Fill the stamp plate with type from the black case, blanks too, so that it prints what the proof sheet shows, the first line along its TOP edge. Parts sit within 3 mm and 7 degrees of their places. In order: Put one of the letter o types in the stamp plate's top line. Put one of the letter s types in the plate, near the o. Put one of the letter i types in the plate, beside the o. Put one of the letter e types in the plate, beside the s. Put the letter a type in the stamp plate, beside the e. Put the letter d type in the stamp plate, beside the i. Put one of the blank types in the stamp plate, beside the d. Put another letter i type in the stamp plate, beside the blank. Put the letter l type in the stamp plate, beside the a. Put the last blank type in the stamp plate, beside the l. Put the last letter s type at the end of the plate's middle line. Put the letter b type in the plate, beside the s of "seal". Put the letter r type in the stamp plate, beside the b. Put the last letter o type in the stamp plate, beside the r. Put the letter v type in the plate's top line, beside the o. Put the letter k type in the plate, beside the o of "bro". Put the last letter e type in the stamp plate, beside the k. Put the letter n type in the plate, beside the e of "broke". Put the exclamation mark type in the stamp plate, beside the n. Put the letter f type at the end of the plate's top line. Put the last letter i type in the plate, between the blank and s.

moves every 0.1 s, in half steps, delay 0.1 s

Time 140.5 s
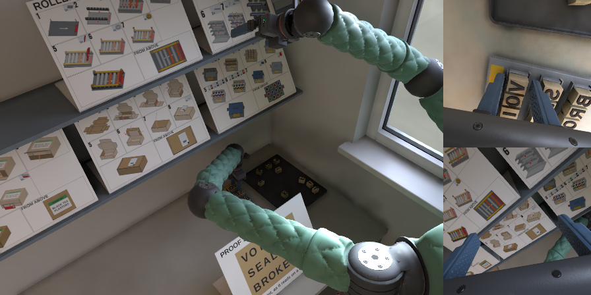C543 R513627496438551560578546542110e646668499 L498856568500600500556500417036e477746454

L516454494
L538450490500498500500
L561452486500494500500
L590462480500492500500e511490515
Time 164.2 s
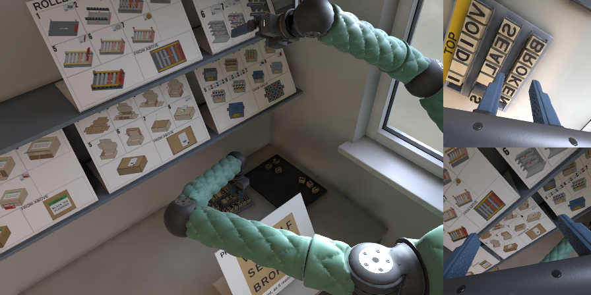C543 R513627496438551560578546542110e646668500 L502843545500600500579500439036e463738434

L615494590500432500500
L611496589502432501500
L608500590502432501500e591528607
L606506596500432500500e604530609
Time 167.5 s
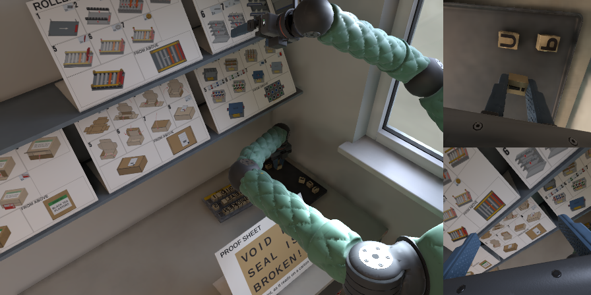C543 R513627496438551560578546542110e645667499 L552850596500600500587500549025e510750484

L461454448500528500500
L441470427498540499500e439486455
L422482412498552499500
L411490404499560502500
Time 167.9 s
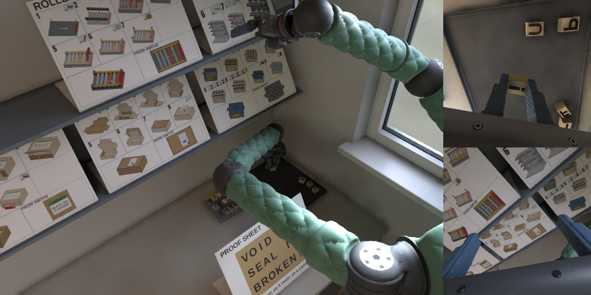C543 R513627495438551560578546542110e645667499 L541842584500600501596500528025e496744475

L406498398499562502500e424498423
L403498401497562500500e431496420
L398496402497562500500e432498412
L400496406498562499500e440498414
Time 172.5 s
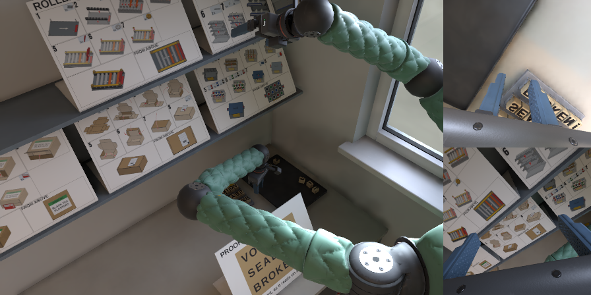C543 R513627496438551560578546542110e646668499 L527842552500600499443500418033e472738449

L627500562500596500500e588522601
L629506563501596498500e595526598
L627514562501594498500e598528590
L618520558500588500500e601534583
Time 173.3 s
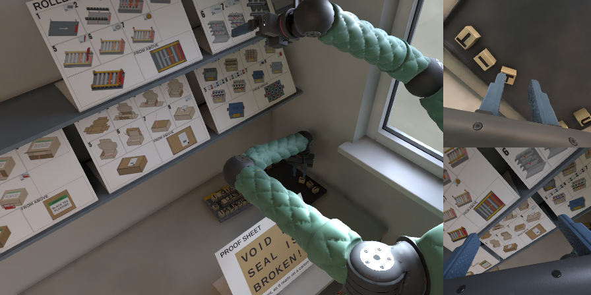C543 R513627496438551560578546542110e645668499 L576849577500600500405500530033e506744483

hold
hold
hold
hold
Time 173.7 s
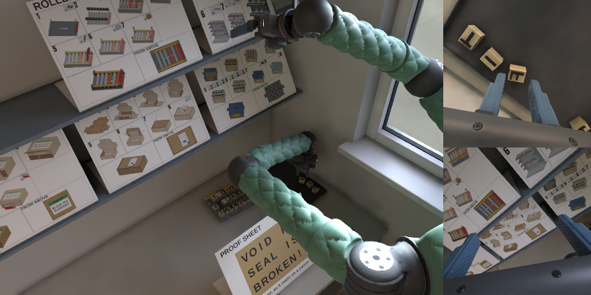C543 R513627495438551560578546542110e645668499 L578850578500600499407500537033e509746484

L504510498502498501500
L502524497502496501500
L501530496
L500528497
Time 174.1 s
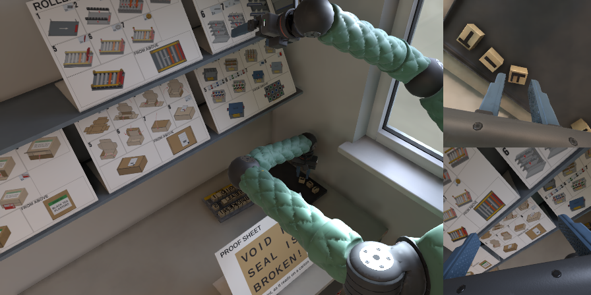C543 R513627496438551560578546542110e645668499 L579853578500600500407500536033e509747485

L502522497
L502512497500500500467
hold
hold
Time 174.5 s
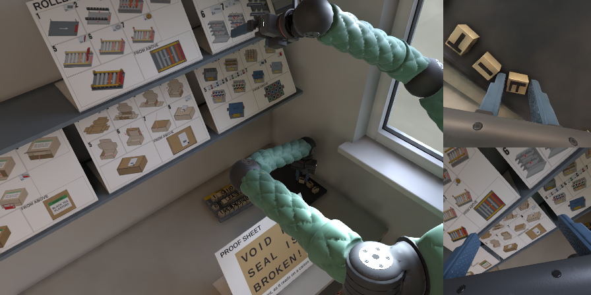C543 R513628496438551560578546542110e645668499 L579858578500600500407500535030e510751485

hold
hold
hold
L503486500
L503474500e508496506
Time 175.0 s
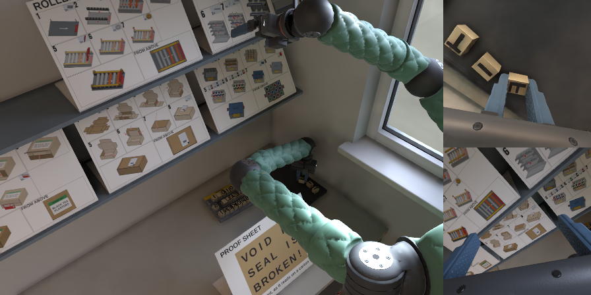C543 R513627496438551560578546542110e645668499 L579858578500600500406500535025e510751485

L501460498e505488506
L498450496500498500500e499484502
L487446491500490500500e487482494
L469446488500478500500
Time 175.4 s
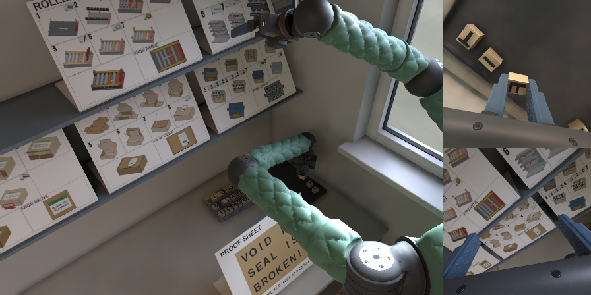C543 R513627496438551560578546542110e645667499 L578850578500600500406500534025e508746484

L440456480500460500500
L411468474500440500500e449492462
L389482467498426499500e441496452
L373492462498416499500e437500444
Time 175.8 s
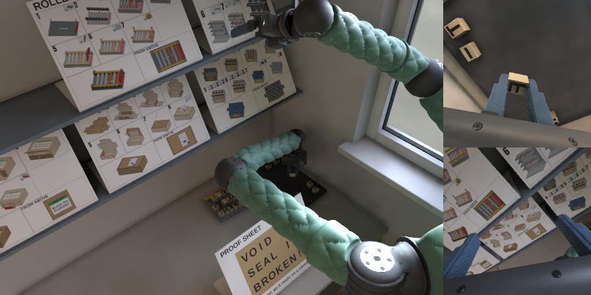C543 R513628495438551560578546542110e645668499 L563842574500600501400500499025e498741477

L369498460500412500500e439506440
L370498463500412500500e443508438
L367496461499410502500e447506439
L367496461499410502500e454506444
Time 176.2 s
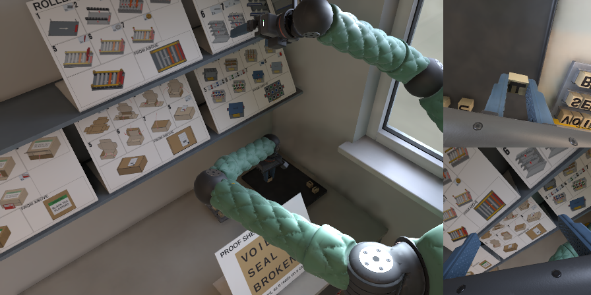C543 R513627496438551560578546542110e645668499 L534842566501600500421501439025e482739462

L367496461499410502500e458508444
L367498461500410500500e461508444
L368500462500410500500e468508451
L368502462500412500500e473510455
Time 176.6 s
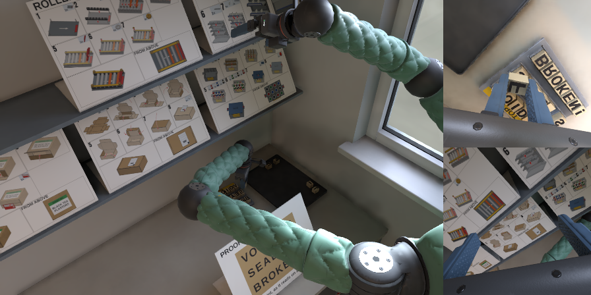C543 R513628496438551560578546542110e646668499 L505843558501600500476500403025e471738447

L370506463499414502500e478512458
L382510467499420502500e486516471
L405512473500434503500e493514485
L426510480502450501500
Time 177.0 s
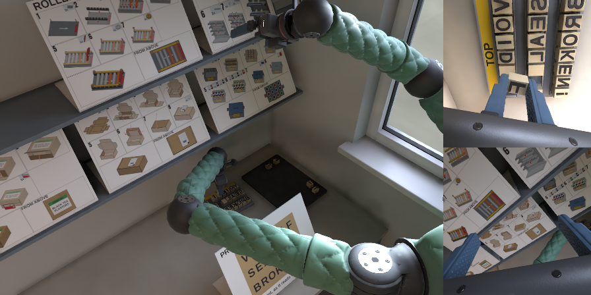C543 R513627496438551560578546542110e646668499 L478845551500600500537500407025e464739435

L458508487500470500500
L480504491500486500500
hold
L500498497499498502500
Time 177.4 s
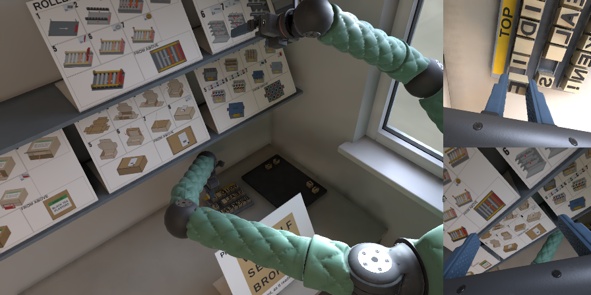C543 R513627496438551560578546542110e646668499 L469848549500600500555500416025e462739432

hold
L504496498500500500500
L502498497
L502508497
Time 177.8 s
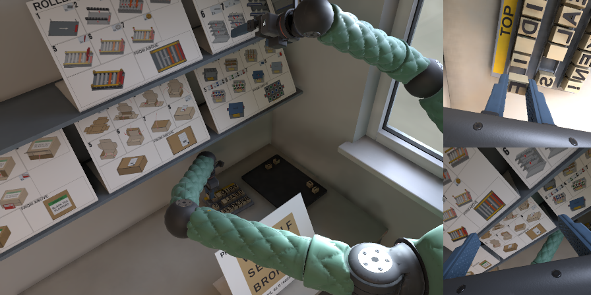C543 R513627496438551560578546542110e646668499 L469848549500600500555500417025e462740432

L503518500
L504524501
L503524500
L504522498
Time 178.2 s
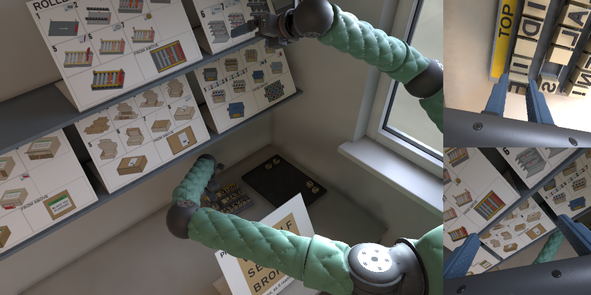C543 R513627496438551560578546542110e646668499 L469852549500600500555500416025e463742433

L504516498
L504508498
L502502497500500500511
hold
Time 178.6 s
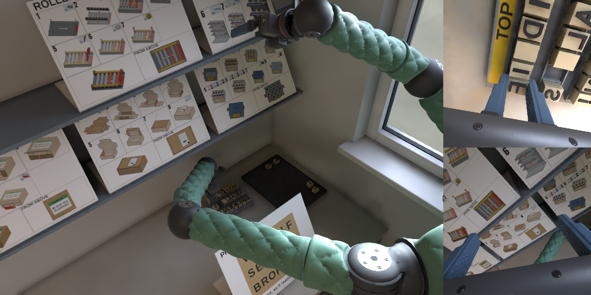C543 R513627496438551560578546542110e646668499 L469856549500600500555500416025e464744434

hold
L503496500
hold
hold
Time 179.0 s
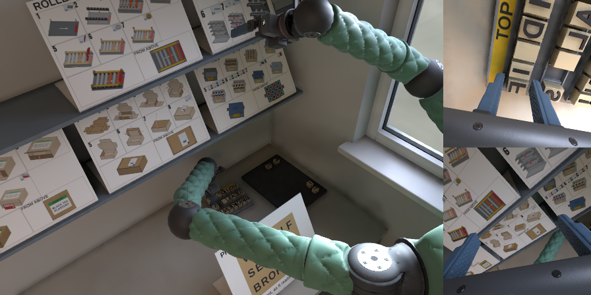C543 R513627496438551560578546542110e646668499 L469857549500600500555500416036e464744434

hold
L502486497
L502476497
L507464497e507494515
L517454500502500501497e506490516
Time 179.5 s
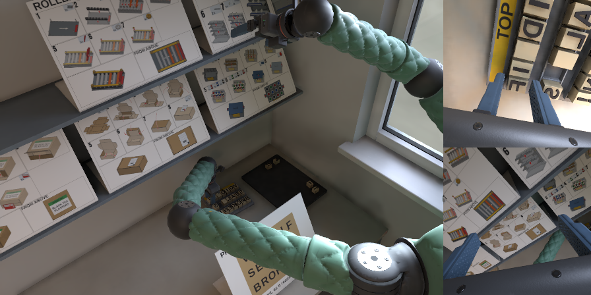C543 R513627496438551560578546542110e646668499 L469855549500600500555500417036e463743433

L538450505e507488517
L564452510500500500500e512494525
L595458517e520496538
L618472519e528502554
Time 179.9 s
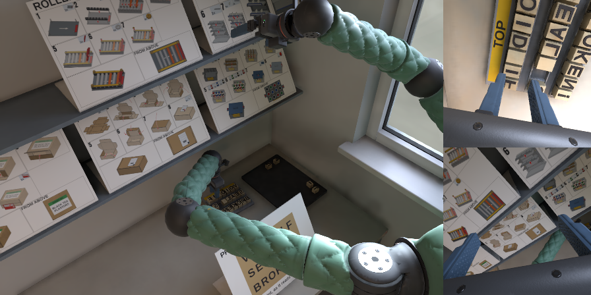C543 R513627495438551560578546542110e646668499 L476845550500600501555501416033e463738433

L632484524e536506564
L635494523e541512570
L639496524e544514570
L640496522e549516573
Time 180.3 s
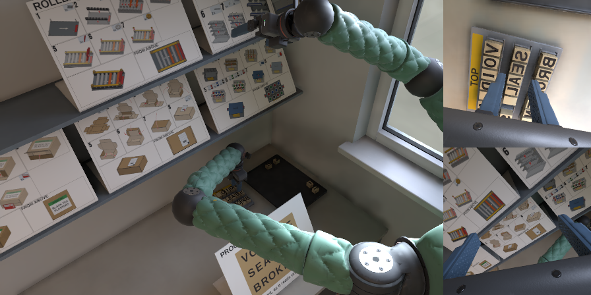C543 R513628496438551560578546542110e646668500 L503842555500600500555500417033e468737443

L640496522e553514574
L638494523e558514574
L639496524e564520576
L639498524e570520578
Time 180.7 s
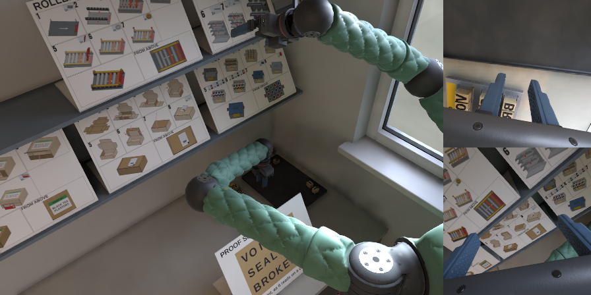C543 R513627496438551560578546542110e646668499 L532842561500600500555500417033e478738457

L641502525e578520581
L639506524e579526575
L636514522e585530574
L624520521500498500500e585532567
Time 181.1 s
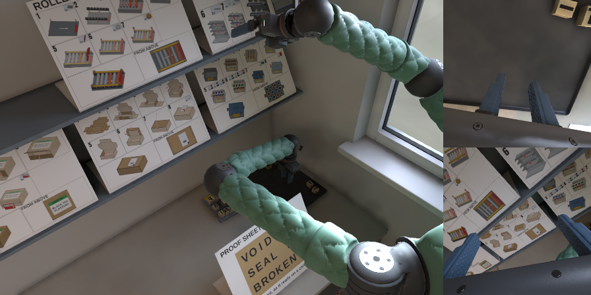C543 R513627496438551560578546542110e645668499 L562843567500600500555500417033e492740472

L602522518e574534551
L577520512e562532541
L545516505
L526510501
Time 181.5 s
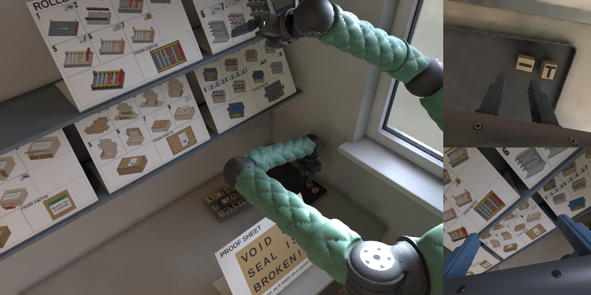C543 R513627496438551560578546542110e645668499 L584849571500600500556500417033e506745483

hold
L506498499
hold
hold
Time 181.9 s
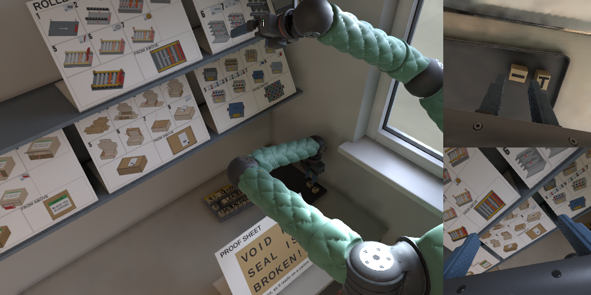C543 R513627495438551560578546542110e645668499 L587850571500600500556500417033e508746484

L502510501
L502524501500502500500
L501530498
L501528498
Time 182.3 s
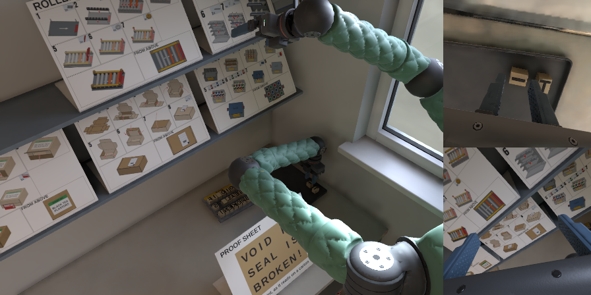C543 R513627496438551560578546542110e645668499 L587853572500600500555500417033e509748484

L500520497
L501510498502500501467
L502502497
hold
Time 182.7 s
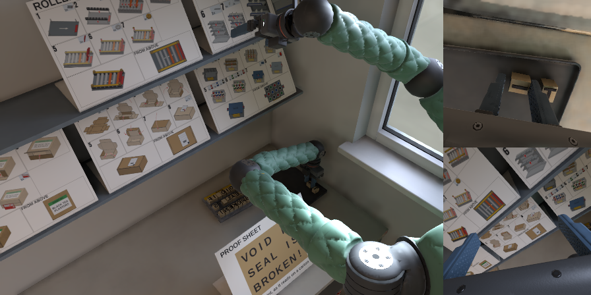C543 R513628496438551560578546542110e645668499 L587858572500600500555500417033e510751484

hold
L503498500
hold
hold
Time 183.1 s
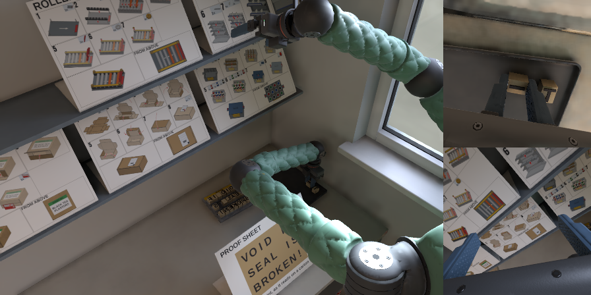C543 R513627496438551560578546542110e645668499 L587858572500600500555500416025e510751484

hold
L502488497e510498507
L502476497
L501460498
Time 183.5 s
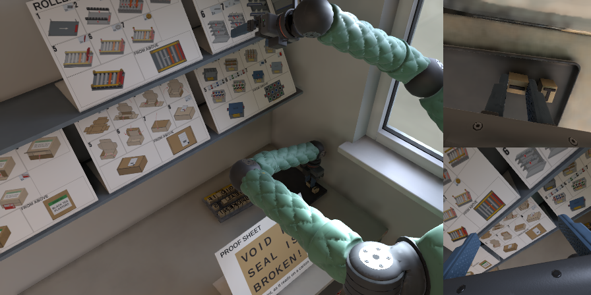C543 R513628496438551560578546542110e645668499 L587857572500600500555500417025e510750485

L498450496
L486444492
L471446489
L442456482e464484478
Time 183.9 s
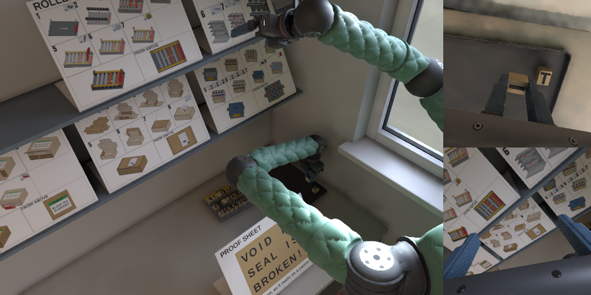C543 R513627496438551560578546542110e645668499 L585847571500600501555501417025e507745483

L413470474e445484459
L391482468e436494448
L377492463e431500438
L369498460e432504433
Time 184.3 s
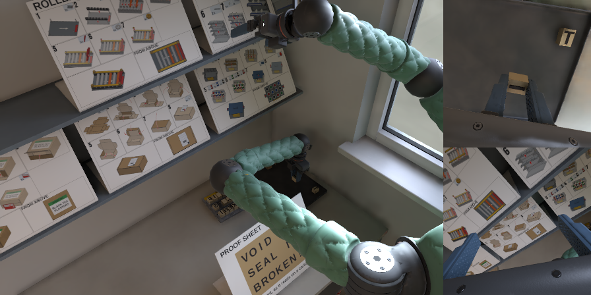C543 R513628495438551560578546542110e645668499 L565842565500600501555501416025e494740474

L374498461e440500436
L371496461e444500437
L371494461e446498433
L371498461e452504435
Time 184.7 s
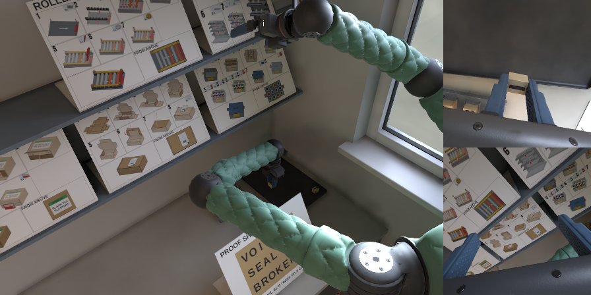C543 R513627496438551560578546542110e646668499 L537842558500600501555500416025e479738458

L368498462e457506436
L371500461e464504443
L369504460e467506443
L375508462e474510453
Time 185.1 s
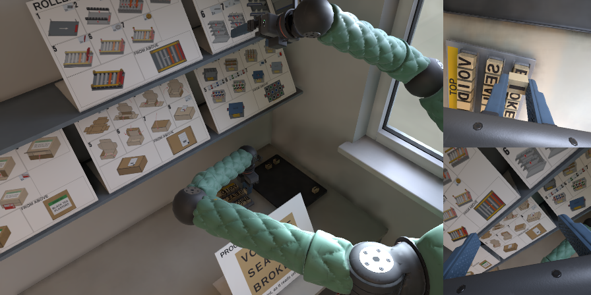C543 R513628495438551560578546542110e646668499 L508843549500600500555500416025e467737442

L383510465e480510459
L406512471e488514475
L427512479e495514487
L460508487
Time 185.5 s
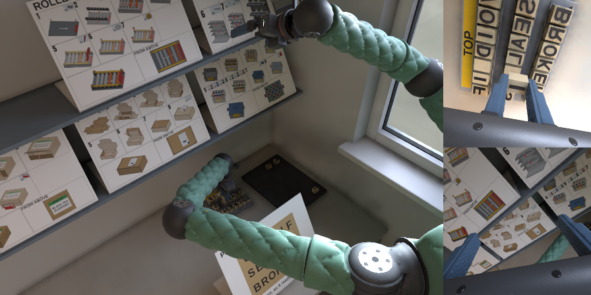C543 R513627495438551560578546542110e646668499 L485846543500600500555500416025e461737430

L481504492
L495498497
L501496498
hold
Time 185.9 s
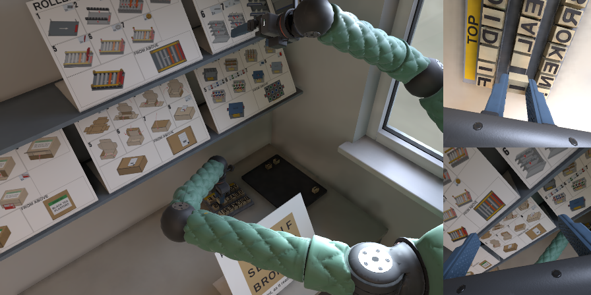C543 R513627496438551560578546542110e646668500 L480848542500600500555500416025e460738428

hold
hold
L503508500
L503520500
L503526500
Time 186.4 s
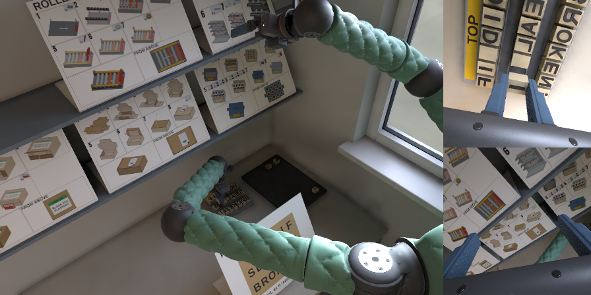C543 R513627495438551560578546542110e646668499 L480849542500600500555500417025e460738428

L501524498
L502520497
L504514498
L504508498
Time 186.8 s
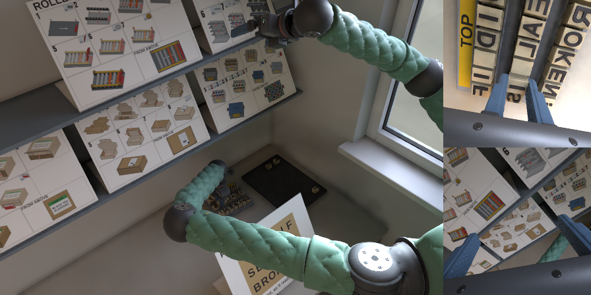C543 R513628496438551560578546542110e646668499 L480855542500600500555500417025e461741429

L502504497500500500511
hold
hold
hold
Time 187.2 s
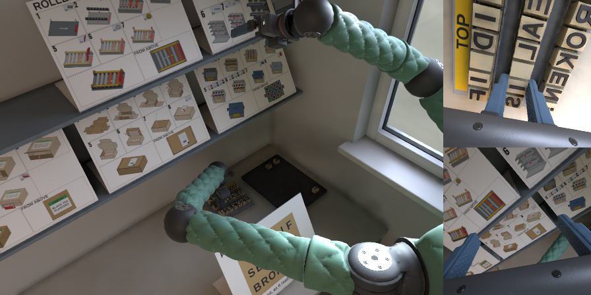C543 R513627495438551560578546542110e646668499 L480856542500600500555500417033e462742430

hold
hold
L503492500
L504486498
L504472498
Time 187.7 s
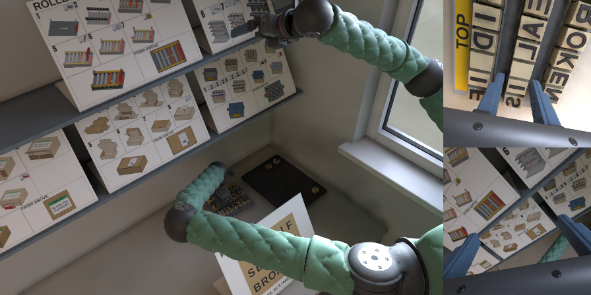C543 R513627496438551560578546542110e646668499 L480856542500600500555500417036e462742430

L503456495e501490506
L510440490e499482502
L518430478e494480491
L533426462
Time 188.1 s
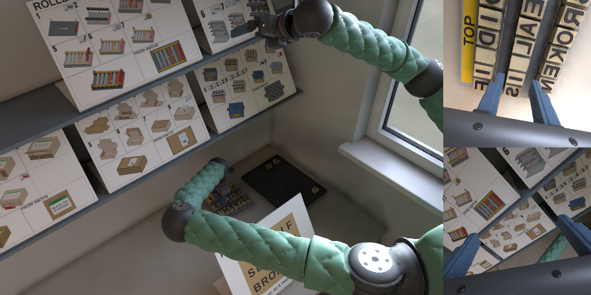C543 R513628496438551560578546542110e646668499 L481848541500600500555500416036e460738427

L547428447500500500540
L557426435498500499540
L565424428498500499540
L566426426498500499540e485478458
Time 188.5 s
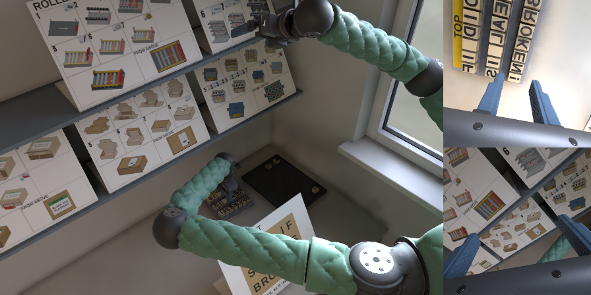C543 R513627495438551560578546542110e646668500 L490833531500600501555501417044e456732417

L562428431500500500540
L554436440500500500534
L541450455
L525468474
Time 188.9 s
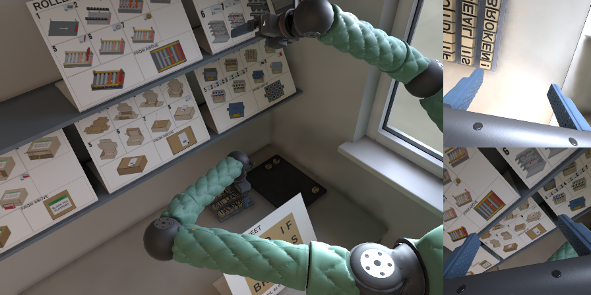C543 R513627495438551560578546542110e646668499 L502818517500600501555501417101e452728405

L514482488
L506492495
hold
hold
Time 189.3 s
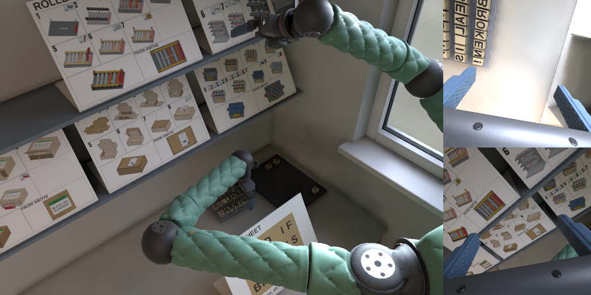C543 R513627496438551560578546542110e646668499 L505815514500600501555501417110e452727403

L504494498
hold
hold
hold
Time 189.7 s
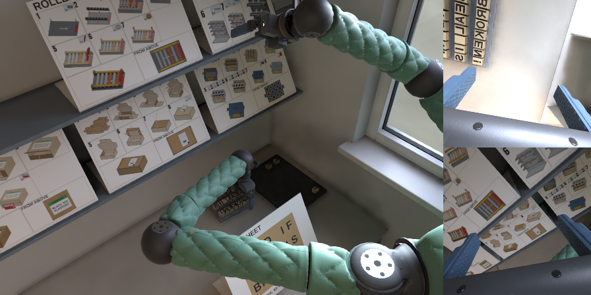C543 R513627495438551560578546542110e646668499 L505814514500600501555501417110e452727403

L503496500
hold
hold
hold
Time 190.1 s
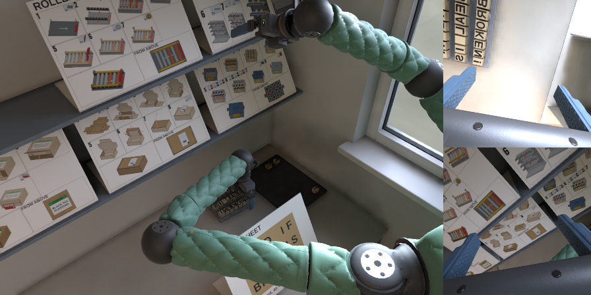C543 R513627496438551560578546542110e646668499 L505814514500600501555500417110e452727403

hold
hold
L504496498
hold
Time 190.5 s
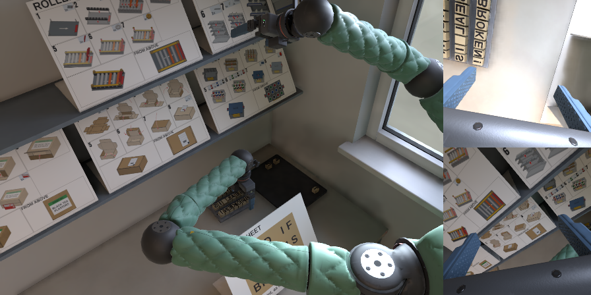C543 R513627496438551560578546542110e646668499 L505814514500600501555500417110e452727403

hold
hold
hold
hold
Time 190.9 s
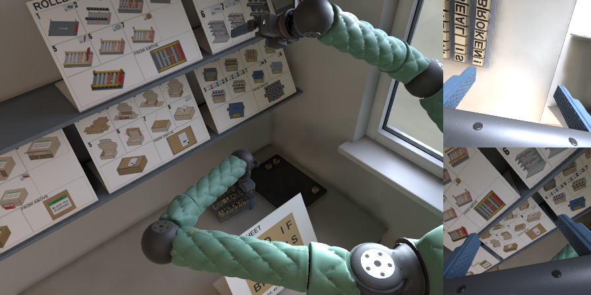C543 R513627495438551560578546542110e646668499 L506814514500600501555500417110e452727403

done
